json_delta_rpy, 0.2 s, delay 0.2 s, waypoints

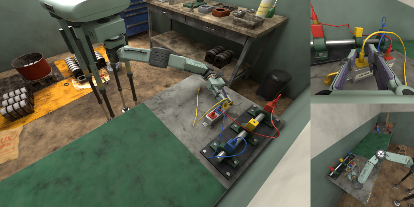R 916 173 82, 80 -59 -8, -58 -81 12, 30. Base. Camera 1012 -448 637, -48 47 -74, 73 69 -3

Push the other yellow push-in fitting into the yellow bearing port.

{"arm": {"position": {"x": -37.9, "y": 24.0, "z": 34.9}, "rotation": {"roll": 16.7, "pitch": 9.4, "yaw": 3.1}}, "base": {"forward": 0.2, "left": 0.4, "turn_left": 0.0}}
